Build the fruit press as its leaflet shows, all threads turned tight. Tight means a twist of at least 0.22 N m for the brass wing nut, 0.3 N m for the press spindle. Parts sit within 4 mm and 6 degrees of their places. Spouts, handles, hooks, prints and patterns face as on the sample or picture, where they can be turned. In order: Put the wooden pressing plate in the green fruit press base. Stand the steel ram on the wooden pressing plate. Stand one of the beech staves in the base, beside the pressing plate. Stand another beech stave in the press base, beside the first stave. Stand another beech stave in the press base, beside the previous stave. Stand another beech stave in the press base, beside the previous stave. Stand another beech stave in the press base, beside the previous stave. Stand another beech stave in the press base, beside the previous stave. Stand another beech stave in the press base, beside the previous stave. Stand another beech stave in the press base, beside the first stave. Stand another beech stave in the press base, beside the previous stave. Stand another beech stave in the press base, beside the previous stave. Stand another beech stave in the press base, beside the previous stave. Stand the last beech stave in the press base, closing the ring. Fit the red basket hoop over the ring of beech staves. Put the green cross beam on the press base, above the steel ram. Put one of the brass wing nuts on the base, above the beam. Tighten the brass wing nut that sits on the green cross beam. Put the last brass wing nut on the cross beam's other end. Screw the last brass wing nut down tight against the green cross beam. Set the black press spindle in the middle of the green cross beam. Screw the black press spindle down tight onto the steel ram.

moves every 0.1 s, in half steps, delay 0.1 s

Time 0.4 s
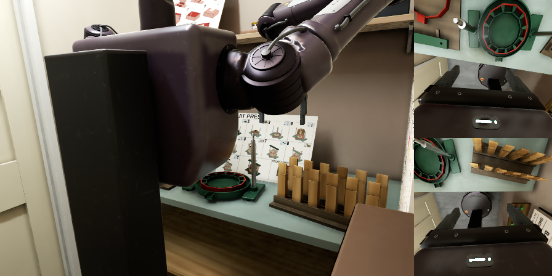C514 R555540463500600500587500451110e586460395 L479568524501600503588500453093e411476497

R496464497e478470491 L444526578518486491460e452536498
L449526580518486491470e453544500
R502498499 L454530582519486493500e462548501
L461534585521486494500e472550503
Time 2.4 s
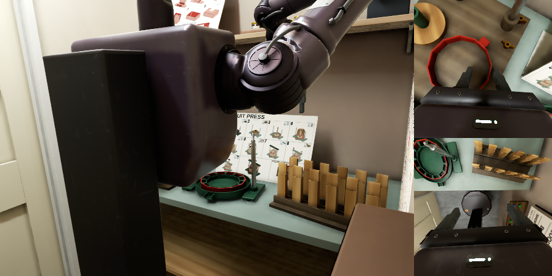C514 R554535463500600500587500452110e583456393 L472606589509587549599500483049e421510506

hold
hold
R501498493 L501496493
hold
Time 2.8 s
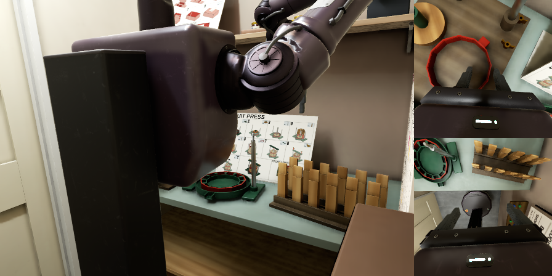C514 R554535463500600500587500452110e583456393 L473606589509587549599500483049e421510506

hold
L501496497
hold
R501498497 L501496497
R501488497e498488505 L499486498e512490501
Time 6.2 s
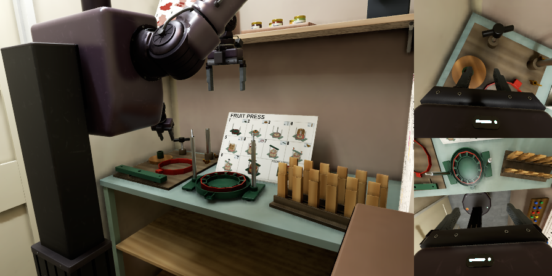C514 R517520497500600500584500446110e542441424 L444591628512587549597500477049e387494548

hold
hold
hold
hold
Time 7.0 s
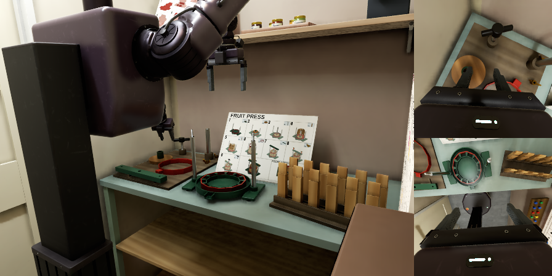C514 R517520496500600500585500447110e541439423 L444591628512587549597500477049e387495548

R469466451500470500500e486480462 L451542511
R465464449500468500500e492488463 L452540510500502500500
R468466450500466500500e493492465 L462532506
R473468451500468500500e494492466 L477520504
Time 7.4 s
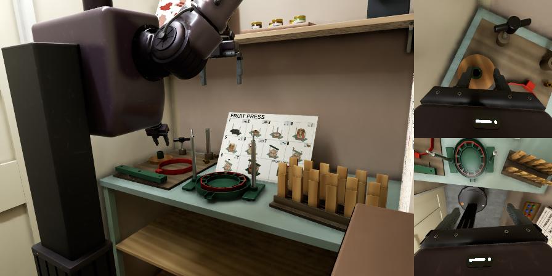C514 R510513486500600500595500468110e538436413 L434601631512587548597500476049e385500547

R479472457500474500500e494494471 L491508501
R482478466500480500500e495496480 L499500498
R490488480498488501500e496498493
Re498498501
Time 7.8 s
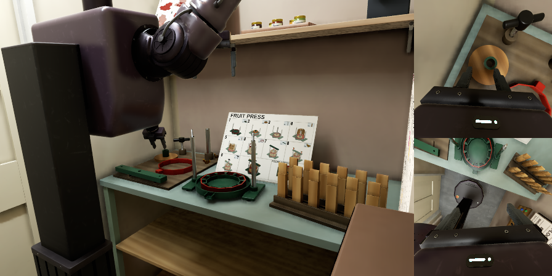C514 R506507478500600501599500486110e537435408 L432603631512587548597500476049e385500547

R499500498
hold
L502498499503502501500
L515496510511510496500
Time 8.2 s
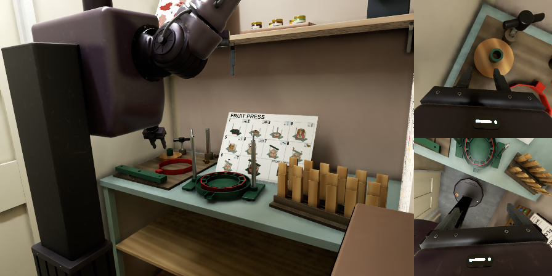C514 R506507478500600500599500487110e537435408 L432603632512587548597500476049e385500547

L529496522518520491500
L535498528522524489500e505530497
L536496530523524491500e506534494
L533496527523522491500e514530496
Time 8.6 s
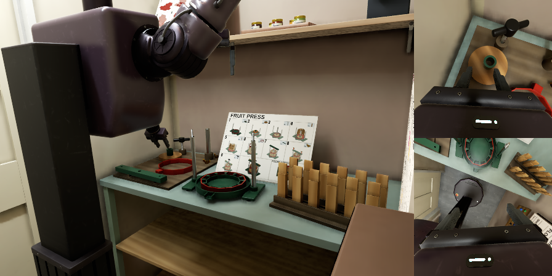C514 R506507478500600500599500487110e537435408 L438603637525579557592499462049e385505546

L529494522519520493500e519526496
L515496510512512497500
L504496500
hold
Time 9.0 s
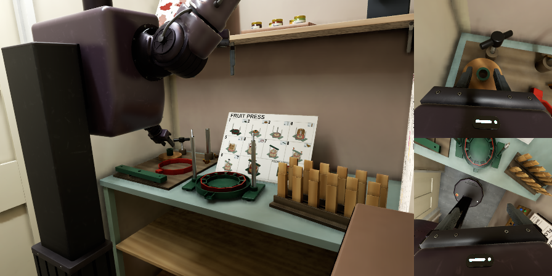C514 R506507478500600500599500487110e537435408 L443603641534571562587500451049e386508546

hold
L499496498
hold
L503510501
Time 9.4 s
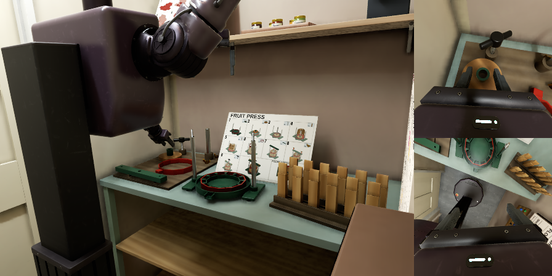C514 R506507478500600500599500487110e537435408 L443602642534571562587500451049e386508546

L508534505
L508548505
L504548502
L501534497
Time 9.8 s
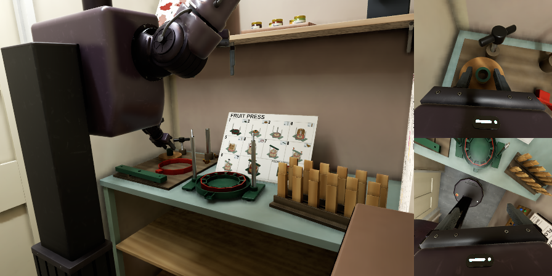C514 R506507478500600500599500487110e537435408 L444611643534571562587500451049e395518543

L499514494
hold
hold
L500496496500500500460
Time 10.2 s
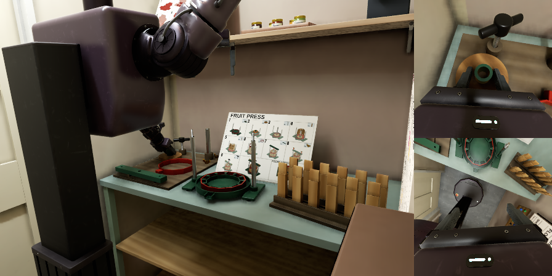C514 R506507478500600500599500487110e537435408 L444614643534571562587500451049e397521542

L500496496500500500460
L500496496500500500460
hold
L500496496500500500460
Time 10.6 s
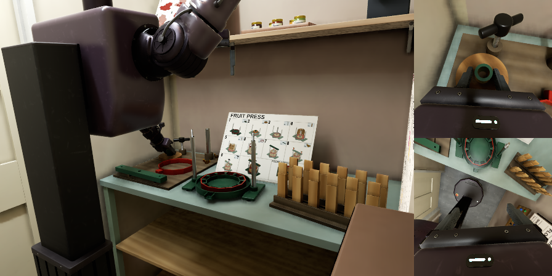C514 R506507478500600500599500487110e537435408 L444614643534571562587500451035e397521542

hold
hold
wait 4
L499496494
L498496492
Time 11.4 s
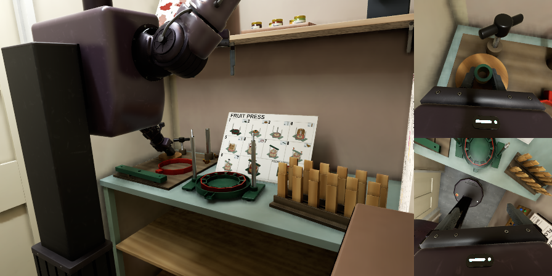C514 R506507478500600500599500487110e537435408 L444614643534571562587500451035e397521542

hold
hold
hold
L509468483
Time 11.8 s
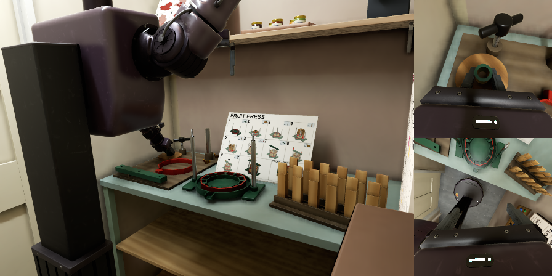C514 R506507478500600500599500487110e537435408 L444614643534571562587500451035e396520542

L521440469e454432525
L538428450
L550440428
L558446421502500499500
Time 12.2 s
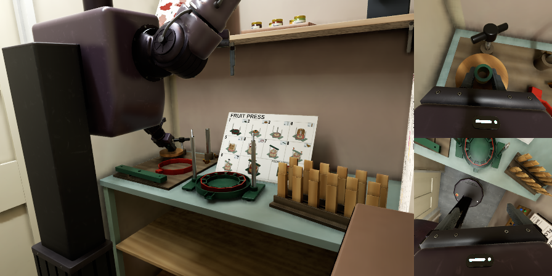C514 R505507478500600500599500487110e537435408 L450604635534571562587500451035e385506546

L561450422e489468504
L561454422e500472504
L561454422e505476504
L560456420500504500500e507484503
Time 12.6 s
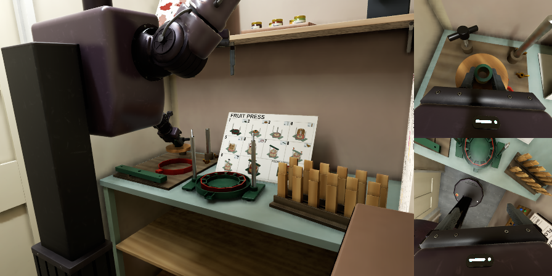C514 R506507478500600500599500487110e537435408 L462594618534571562587500452035e382499547

L560454420500508500500e511484503
L558452421500510500500e509482504
L560452420499512498500e514482503
L558452421499512498500e520482502
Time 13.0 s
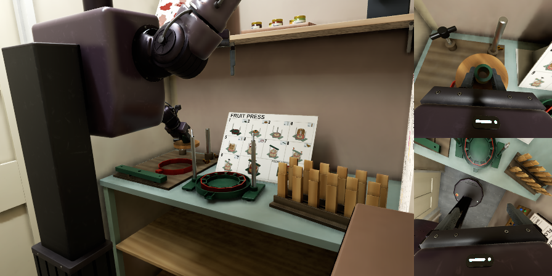C514 R506507478500600500599500487110e537435408 L475585601538571560584500447035e383495547

L558450421502512499500e524484502
Re500502504 L555450421502512499500e527486502
L555450421500510500500e533488501
L553448422500510500500e537486504
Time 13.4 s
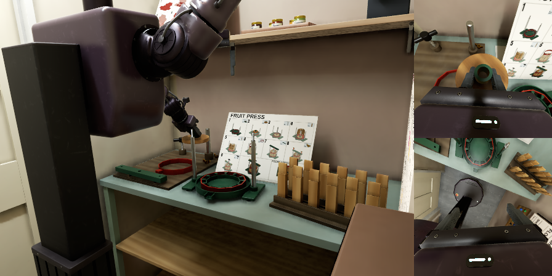C514 R506507478500600500599500487110e537435408 L488574584543570556579500439035e389492548

L552450420500512500500e540484501
L552452420500512500500e546486503
L553456417500510500500e553492499
L552462415500510500500e558492496
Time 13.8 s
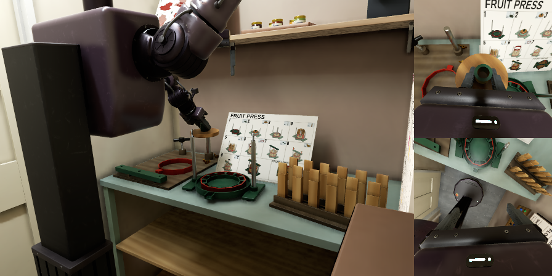C514 R506507478500600500599500487110e537435408 L500564567547571552574500433035e398489548

L550476412500512500500e559498493
L542502414502512499500e556506492
L529536424500512500500e544522492
L515566442500512500500e527534495
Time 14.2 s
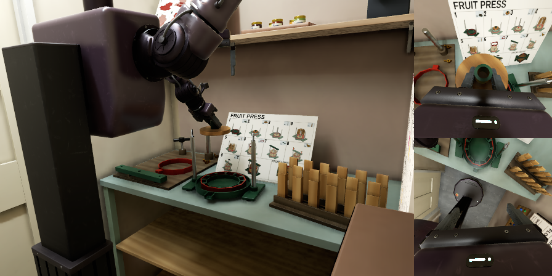C514 R506507478500600500599500487110e537435408 L510563548552571548568501427035e410490546

L500588461500510500500e516538495
L494596474501510497500e508534498
L494598478503512493500e509532495
L499596475505512492500e520534490
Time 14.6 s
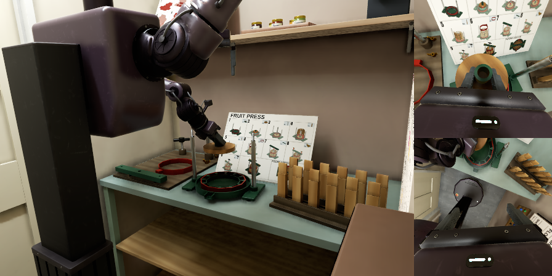C514 R506507478500600500599500487110e537435408 L512582540556570544562500421035e413498545

L505590469505510492500e533536485
L509570469504508495500e538532482
L511548472502508496500
L507522484
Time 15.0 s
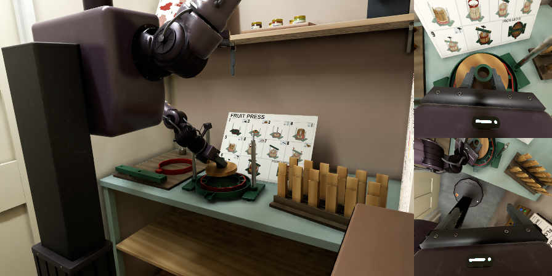C514 R506507478500600500599500487110e537435408 L513600534562566542556500417035e420505542

L499504494
hold
hold
hold
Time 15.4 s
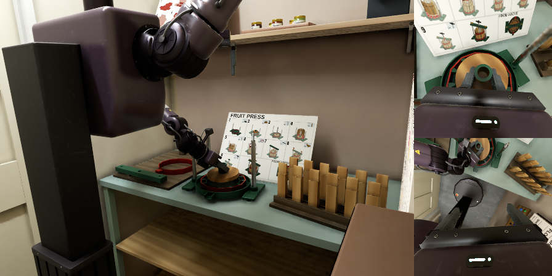C514 R506507478500600500599500487110e537435408 L514602532563566541555500416035e421505541

hold
L498498501
L498498504
hold
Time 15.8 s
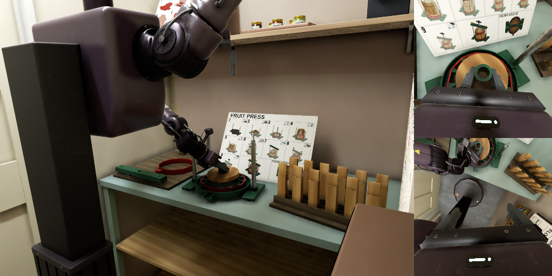C514 R506507478500600500599500487110e537435408 L514602533563566541555500416035e420505541

L496498500
hold
hold
L497518499e501522495
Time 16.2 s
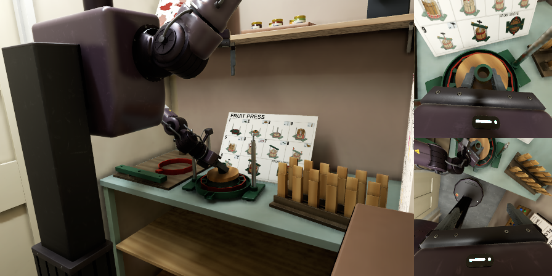C514 R506507478500600500599500487110e537435408 L514603533563566541555500416035e420505541

L497538499e501538490
L495530499e498532492
L493512497501500502500
L493506497499500505500
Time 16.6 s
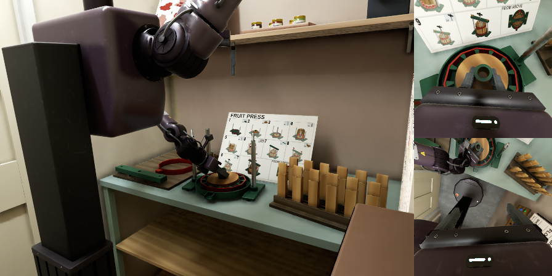C514 R506507478500600500599500487110e537435408 L514609533562566542555501416035e420511540

L499508498495500508500
L501514502494500506500
L501516502496500505500
L500510500
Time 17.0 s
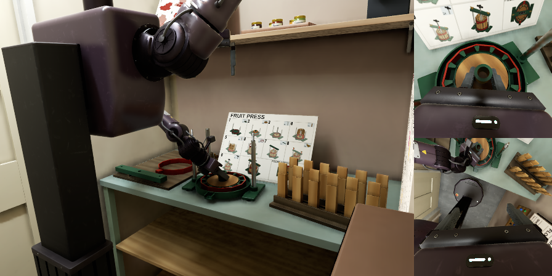C514 R506507478500600500599500487110e537435408 L514612533559570539555500416035e420513539

hold
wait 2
L496504498501500502512
hold
hold
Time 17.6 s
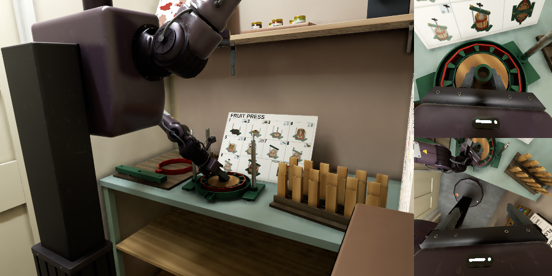C514 R506507478500600500599500487110e537435408 L514612533559570539555500416035e420513539

hold
L497500499500500500500
hold
hold
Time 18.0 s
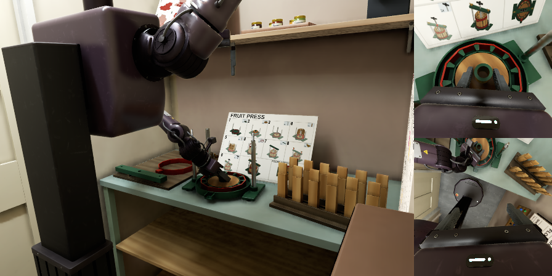C514 R506507478500600500599500487110e537435408 L514613533559571539555500416047e420514539

hold
hold
hold
L499466498e495484508
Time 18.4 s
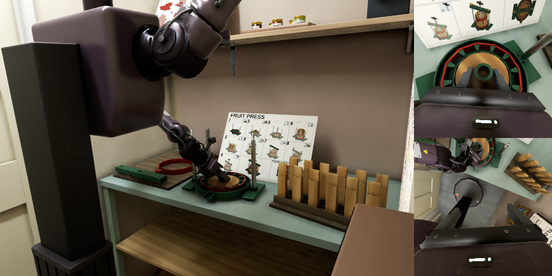C514 R506507478500600500599500487110e537435408 L514613533559571539555500416047e420514539

L497434499500500500490e486468515
L501416506e479460519
L503412512e478460518
L505406527500496500500e477460516
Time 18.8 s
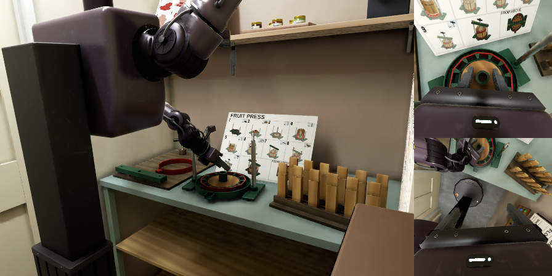C514 R506507478500600500599500487110e537435408 L515596535559571539555500416037e416505543

L505406544500494500500e474462515
L502410557500494500500e473460514
L493416567500492500500e470462513
L485424576500492500500e467462511
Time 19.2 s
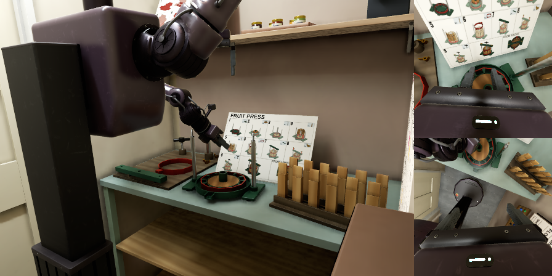C514 R506507478500600500599500487110e537435408 L515577547557571542559500419037e409496546

L475434583500492500500e461464512
L466446588502492499500e455472511
L458460590502492499500e453478507
L454470595500492500500
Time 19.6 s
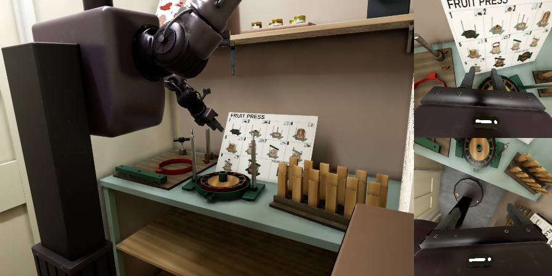C514 R506507478500600500599500487110e537435408 L508565566555570545564500423037e399490548

L455478597500494500500
L459488599500494500500
L463496599500492500500e484498500
L472506601500492500500e499502498
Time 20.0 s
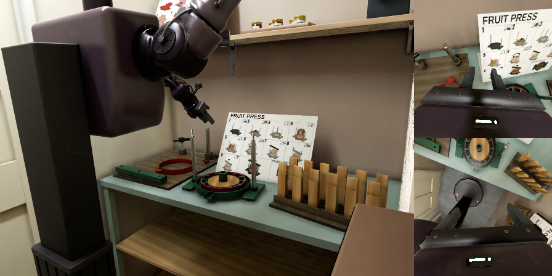C514 R506507478500600500599500487110e537435408 L499562588552571548568500426037e391489548

L480512603502492499500e514508501
L489520602500492500500
L498522602500494500500
L505528597
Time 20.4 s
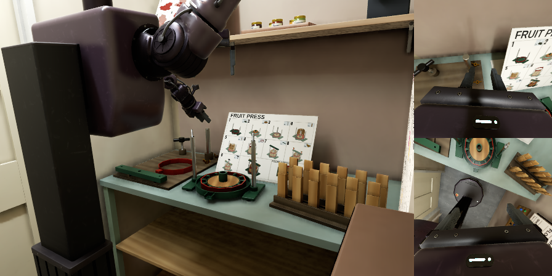C514 R506507478500600500599500487110e537435408 L497567611549571550571500430037e397492548

L509530593502498499500
L509528574
L506522550
L504510523
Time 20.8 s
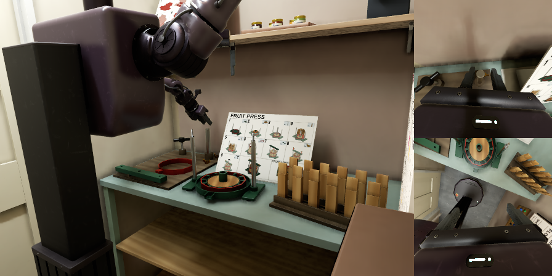C514 R506507478500600500599500487110e537435408 L499573629549571551572500431037e410499546

hold
hold
hold
hold
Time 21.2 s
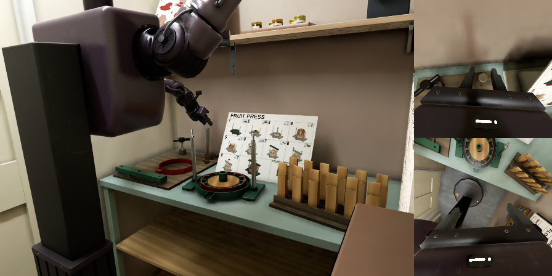C514 R506507478500600500599500487110e537435408 L499573630549570551572500431037e411500545

hold
hold
L499498494
hold
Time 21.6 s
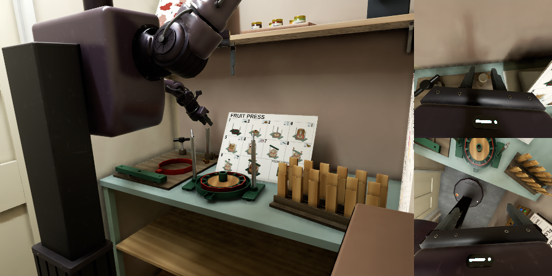C514 R506507478500600500599500487110e537435408 L499574629549571551572500431037e411500545

hold
hold
hold
L498526497
L500552496
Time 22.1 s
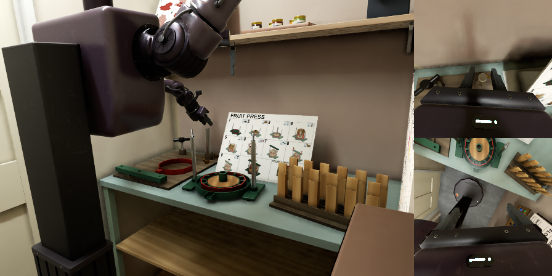C514 R506507478500600500599500487110e537435408 L499575629549570551572500431037e412501545

L500556493
L498542497
L495522496
L497504495
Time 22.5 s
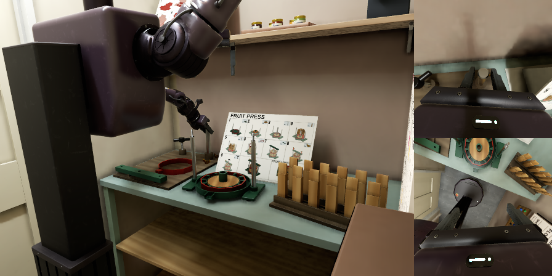C514 R506507478500600500599500487110e537435408 L499585629549571551572500431037e416507543

hold
L497498495500500500463
hold
hold
hold
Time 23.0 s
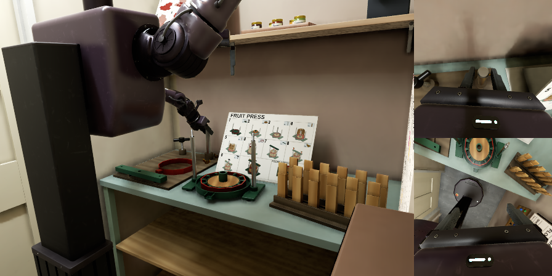C514 R506507478500600500599500487110e537435408 L499585629549571551572500431037e416507542

hold
hold
hold
hold
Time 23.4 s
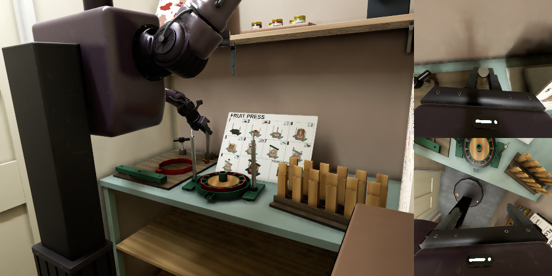C514 R506507478500600500599500487110e537435408 L499586629549571551572500431023e416507542

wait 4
L495496496
hold
hold
hold
L497464495e499474505
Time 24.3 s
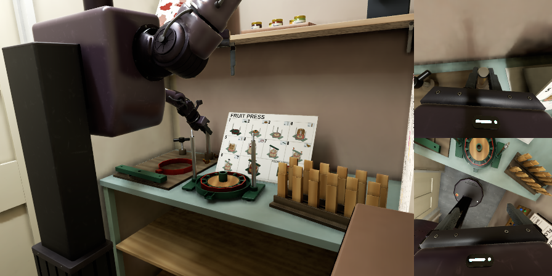C514 R506507478500600500599500487110e537435408 L499585629549570551572500431023e415507543

L497432495
L499410494
L496414481
L496424451
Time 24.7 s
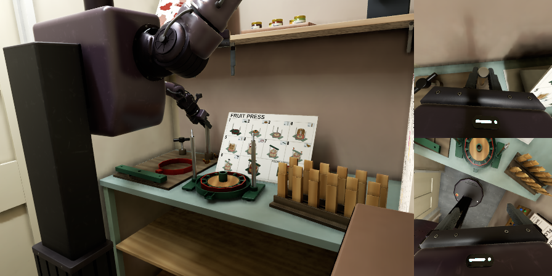C514 R506507478500600500599500487110e537435408 L499573628549571551572500431023e408497546

L494442420e443456513
L493460399500502500500
L495470394500504500500
L501480392499514498500
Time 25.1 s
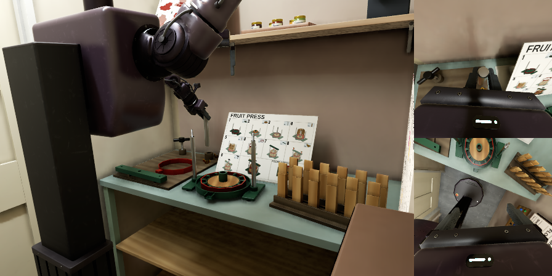C514 R506507478500600500599500487110e537435408 L498562611549571551572501430023e395489548

L504486390499522498500e462488499
L506490389502526499500e469490500
L512492388502528499500e478496499
L517498388501530497500e486500499
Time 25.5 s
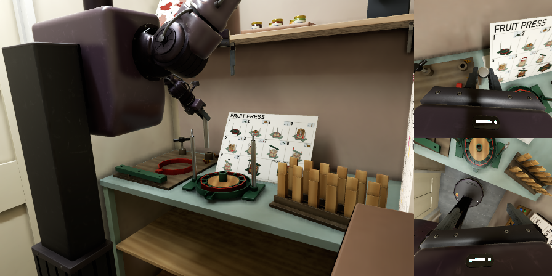C514 R506507478500600500599500487110e537435408 L499560587557571542559501419023e387487548

L521500390501528497500e496502500
L523506391502528496500e503504501
L526508391503528493500
L524510392503522493500
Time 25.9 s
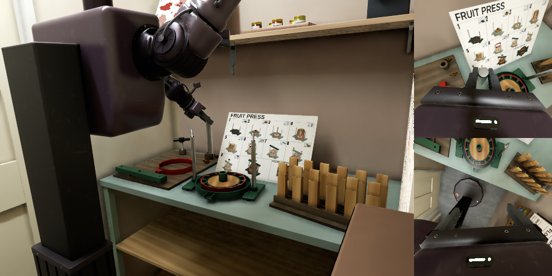C514 R506507478500600500599500487110e537435408 L503562564566569530541500409023e386488548

L524508395501516495500
L524512395501510495500e534514503
L520512402500502493500e539516500
L515512419500500496500
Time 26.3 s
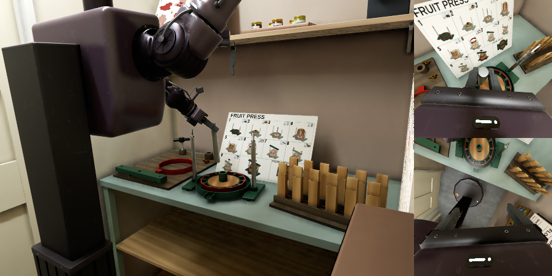C514 R506507478500600500599500487110e537435408 L509565541572565524531501405023e392491548

L509510445
L504504472
hold
hold
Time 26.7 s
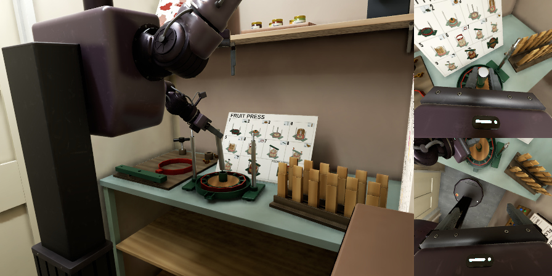C514 R506507478500600500599500487110e537435408 L512567531572565524531500405023e396494548

hold
hold
hold
L499496498
L500498500
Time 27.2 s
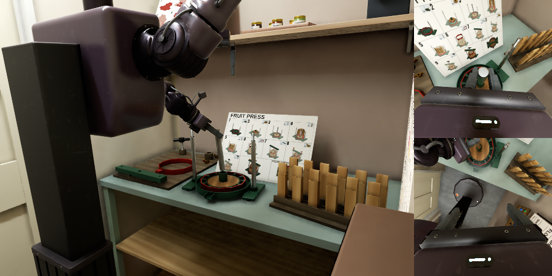C514 R506507478500600500599500487110e537435408 L511567531572565524531500405023e396494548

hold
hold
hold
L499494498
L500498500
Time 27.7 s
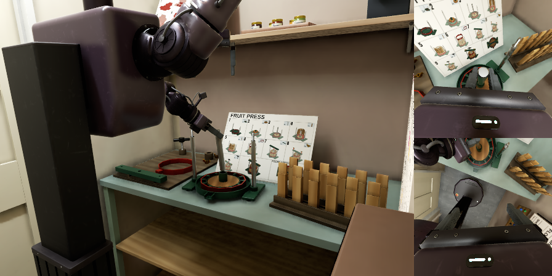C514 R506507478500600500599500487110e537435408 L512567532572565524531500405023e397494548

L500508500
L497518499500500500500
L500514500499500503500
L503506501498500508500
